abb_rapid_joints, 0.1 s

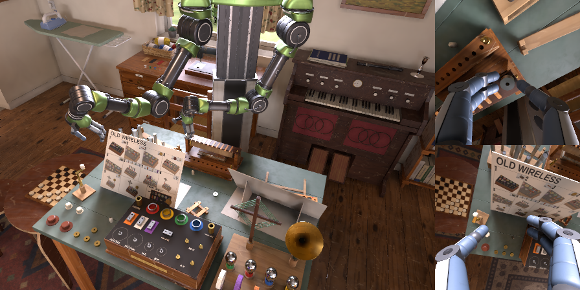R joints 45 38 85 -35 -108 -150, 418 -655 357, -24 17 -96, 11 98 14, 65, tips 0 -42 145, 12 40 146, -12 41 147. L joints -78 15 85 37 -90 106, 115 -271 139, 3 1 -100, -91 -40 -3, 29, tips 0 24 145, 12 -22 146, -12 -22 146. Torso joints 729. Base. Camera 1405 -210 1133, -77 6 -64, 6 100 3
T_ROB_R: MoveAbsJ [45.0,38.0,85.3,-34.5,-107.9,-150.2], vmax, fine, tool0;
T_ROB_R: g_MoveTo 65.2;
T_ROB_R: Set_thumb [0.0,-41.7,145.3];
T_ROB_R: Set_index [11.5,40.3,146.2];
T_ROB_R: Set_middle [-11.5,40.8,146.7];
T_ROB_L: MoveAbsJ [-78.5,14.6,84.9,37.4,-89.9,105.5], vmax, fine, tool0;
T_ROB_L: g_MoveTo 29.0;
T_ROB_L: Set_thumb [0.0,24.0,144.5];
T_ROB_L: Set_index [11.5,-22.2,146.2];
T_ROB_L: Set_middle [-11.5,-22.0,145.6];
Set_torso [729.4];
Set_base [0.0,0.0,0.0];

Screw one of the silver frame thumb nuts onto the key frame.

T_ROB_R: g_MoveTo 66.1;
T_ROB_R: Set_thumb [0.0,-41.8,145.3];
T_ROB_R: Set_index [11.5,40.6,146.3];
T_ROB_R: Set_middle [-11.5,40.7,146.8];
T_ROB_L: g_MoveTo 32.4;
T_ROB_L: Set_thumb [0.0,24.8,145.5];
T_ROB_L: Set_index [11.5,-24.5,146.1];
T_ROB_L: Set_middle [-11.5,-24.1,146.6];
